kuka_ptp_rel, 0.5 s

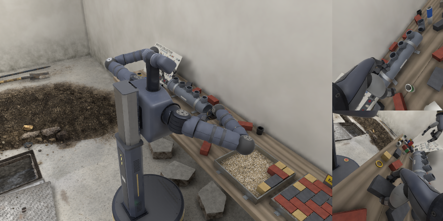R joints 76 57 -86 131 95 -55 -27, 342 -97 861, 0 0 -100, -10 100 0, 42, tips 16 17 125, 24 74 126, 6 74 126, -10 41 56, -22 42 51. L joints 76 98 -58 123 99 -67 5, 410 380 1008, 0 0 -100, -93 38 0, 54, tips 15 -13 125, 24 -81 126, 6 -81 125, -10 -40 66, -22 -39 59. Torso joints 606. Base. Camera -567 -1032 1875, 47 68 -56, 83 -55 2

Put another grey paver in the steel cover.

R: PTP_REL {A1 0.44, A2 13.04, A3 3.13, A4 -11.26, A5 16.09, A6 -7.62, A7 -24.66}
R: GRIP(27.0)
R: SET_thumb({thumb_x -1.1, thumb_y -1.1, thumb_z 0.5})
R: SET_ring({ring_x 0.0, ring_y 1.0, ring_z -0.6})
L: PTP_REL {A1 -0.05, A2 0.08, A3 -0.09, A4 -0.03, A5 0.03, A6 0.13, A7 -0.11}
L: GRIP(53.3)
